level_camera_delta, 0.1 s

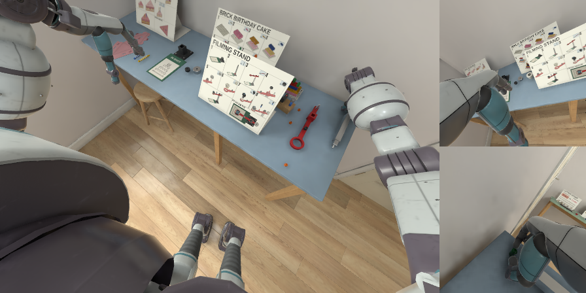R 732 672 508, 8 99 6, 92 -5 -39, 11, tips 24 36 133, 26 80 135, 9 54 93. L -306 332 448, 0 100 0, -31 0 -95, 119, tips 21 14 152, 30 -130 154, 6 -130 154. Base. Camera 679, 0 91 41, 100 0 0

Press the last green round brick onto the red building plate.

R500507500500500500499t500500500i500500500m500500499 L500500500500500500500 B500500500
